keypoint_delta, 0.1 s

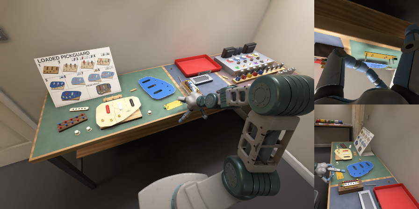R 167 603 594, -36 67 65, -90 -43 -4, 3, tips 0 -11 127, 122 0 139, 0 11 127, -121 0 141. Base. Head -13 47. Camera 647, 0 73 69, 100 0 0

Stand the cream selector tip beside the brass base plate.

R502510496488489507496496502t500501499i500500500m500499499r501500501
